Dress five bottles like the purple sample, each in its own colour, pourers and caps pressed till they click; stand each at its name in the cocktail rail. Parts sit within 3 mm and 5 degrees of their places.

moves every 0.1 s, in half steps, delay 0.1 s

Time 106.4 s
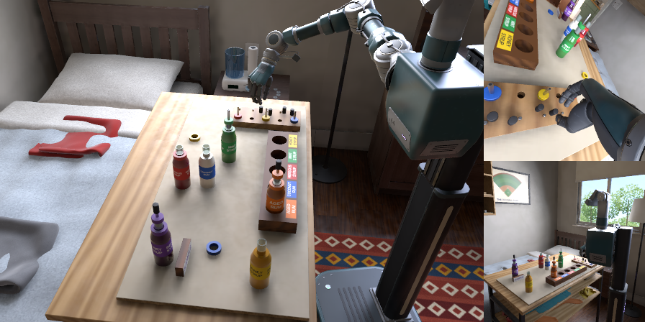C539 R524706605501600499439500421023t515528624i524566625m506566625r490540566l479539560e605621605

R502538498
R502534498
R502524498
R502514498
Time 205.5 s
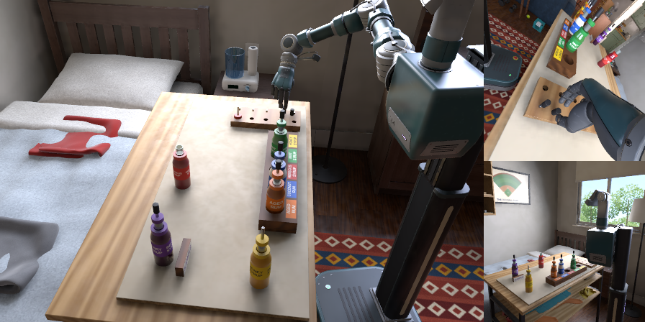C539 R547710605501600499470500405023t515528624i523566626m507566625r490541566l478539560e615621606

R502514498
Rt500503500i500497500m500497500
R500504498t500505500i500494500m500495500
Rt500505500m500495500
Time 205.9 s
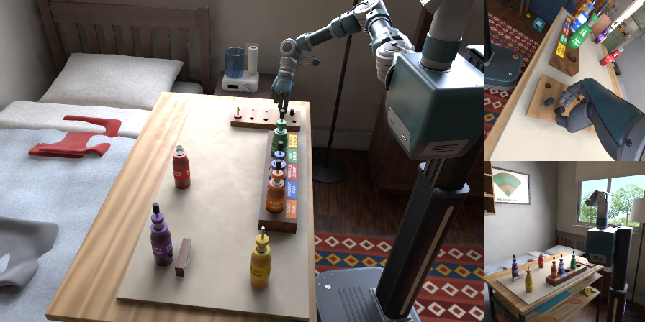C539 R547712605501600499470500405021t515529624i523564626m507564625r490541566l478539560e614621606

Rt500504500i500494500m500495500
R502502498t500504500m500496500
Rt500501500m500499500
Rt500506499i500497499m500498499r500500499l501500499
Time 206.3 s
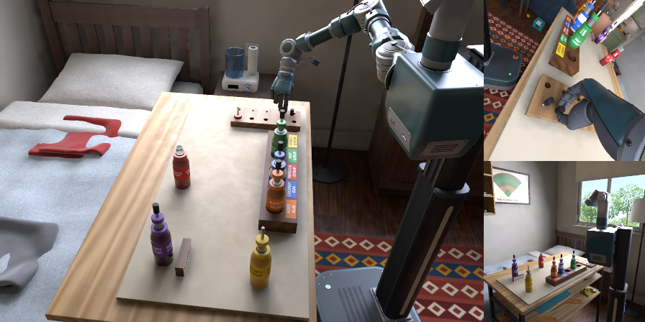C539 R547713605500600499470500405010t515533624i523559626m507559625r490541566l478539560e614621606

R502498498t501507497i499496498m500497498r500500497l501500497
R502488498t501507498
R502474498i499495498m499496499r500500497l501500497
R502452498t501507498r499500497l500500498
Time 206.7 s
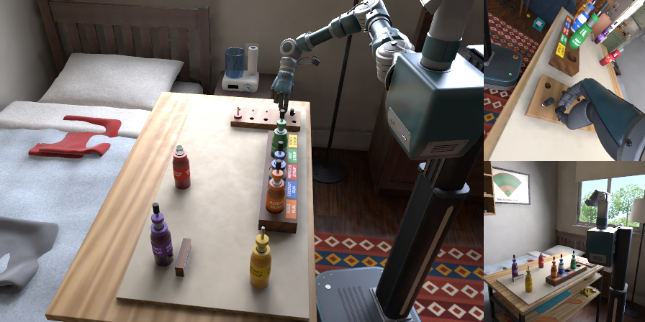C539 R547711605500600499470500405008t515535624i523558625m507558624r491541563l479539557e615620606

R502430500l500500498e534492497
R502408498r500500497l500500498e538492496
R502394498l501501498e532494497
R501390492t501508498i499495499r500501497l501501498
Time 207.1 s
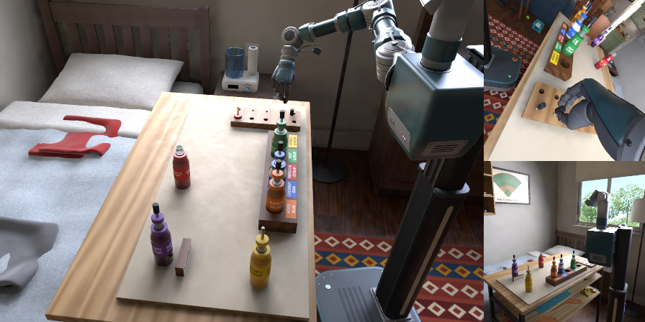C539 R547695605500600500470500405007t515535624i524558625m506557625r490540560l479539554e623618605

R498392484t501509498i499494499l500501498
R495396468t501510497i499493498m500496498r500501498
R492404449500500498500l500501499
R491422427r500501499l500501499
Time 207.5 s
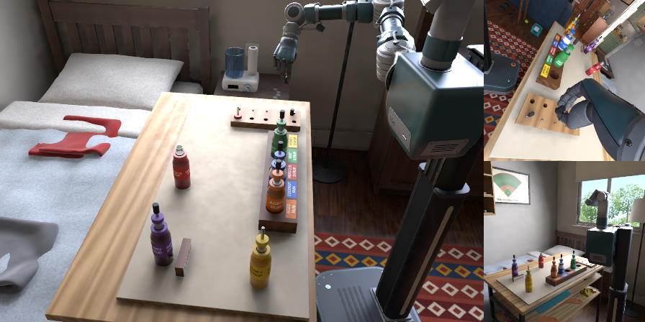C539 R546673601500600500470500405006t515536624i524557626m506557625r490541557l479541552e628616604

R488442409r499501499
R486464395t502510497
R485482389
R485494385
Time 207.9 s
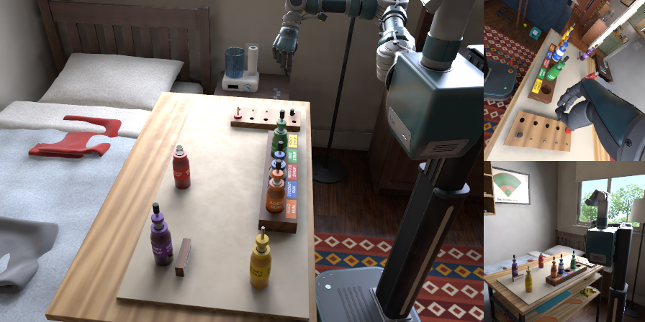C539 R544662582501600500470501405006t515536624i524557626m506557625r490542556l478542551e627615604

R485498385
R486500385
R487502387
R485500387
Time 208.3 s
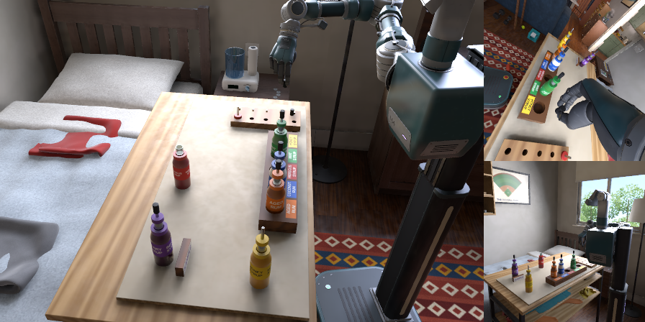C539 R540661559501600500470501405006t515536624i524557626m506556625r490542556l478542551e620616605

R485500385
R485500385
R485500385
R487500387
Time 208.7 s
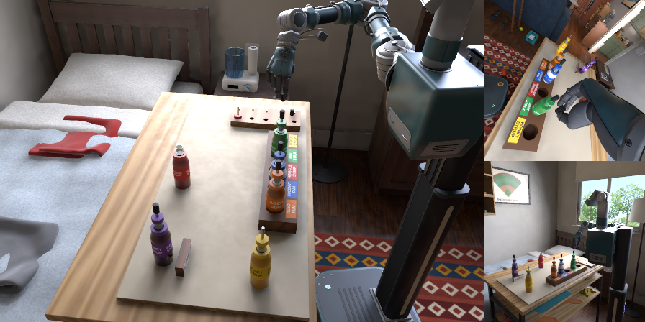C539 R537661535501600501470501405006t515536624i524557626m506556625r490542556l478542551e604620605

R487500387
R487500387
R486500385e385524465
R487500387e388520454
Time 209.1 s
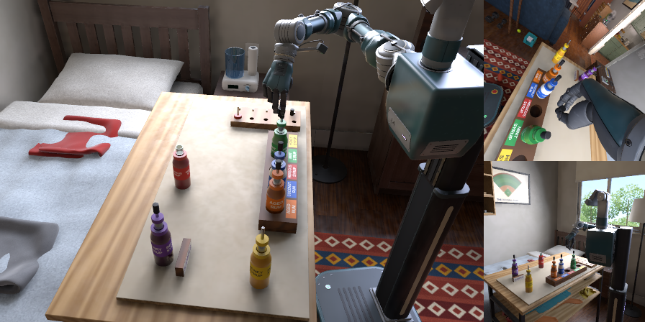C539 R534661513501600500470501405006t515536624i524557626m506556625r490542556l478542551e581627600

R487498387
R487500387
R487500387
R487500387
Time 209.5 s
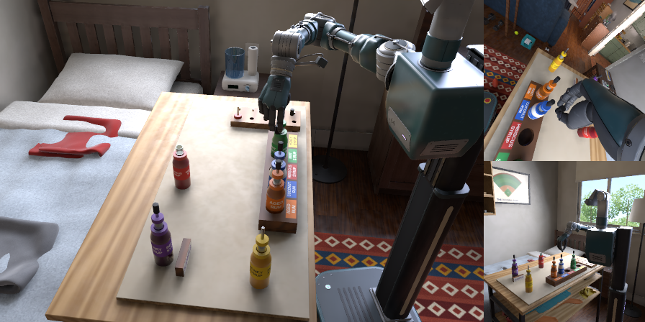C539 R530661489501600501470501405006t515536624i524557626m506556625r490542556l478542551e558631586

R489500386i498492497m500497499r500501499e409502409
R487500387e419494405
R487498387e429492404
R487498387
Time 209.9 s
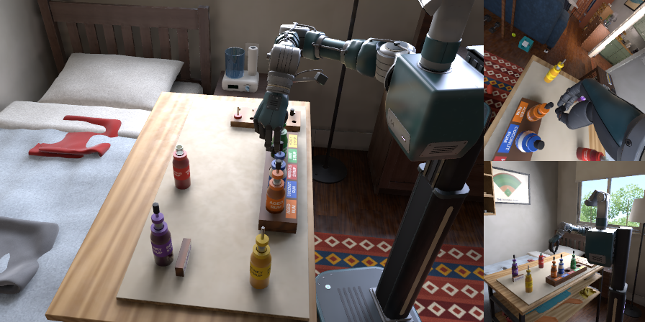C539 R527661466501600501470501405006t515536624i524557625m506557625r490543556l478542551e540631566

R489500386
R489502386
R487500387
R487500387
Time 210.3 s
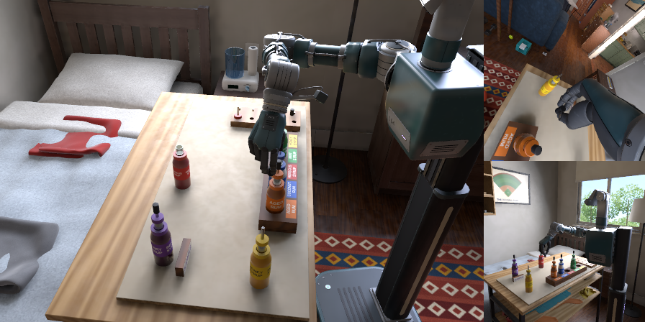C539 R524660443501600501470501405006t515536624i524557625m506557625r490543556l478542551e530631543

R487502389e478484396
R488504393
R489506403
R493510424
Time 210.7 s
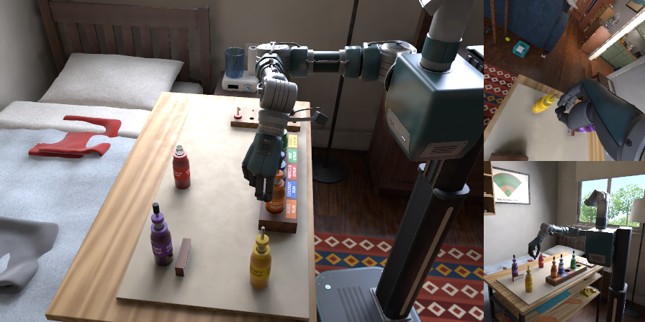C539 R521661421501600501470501405006t515536624i524557625m506557625r490543556l478542551e527629522

R494514450
R498514476
R501510492
R502506500
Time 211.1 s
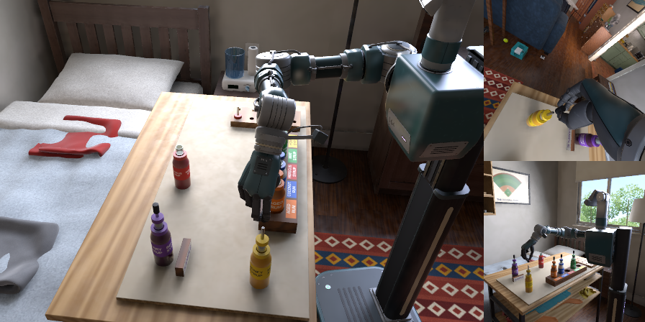C539 R520663411501600501470501405006t515536624i524557625m506557625r490543556l478542551e527630516

R502504500
hold
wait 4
R504502501t503510497
hold
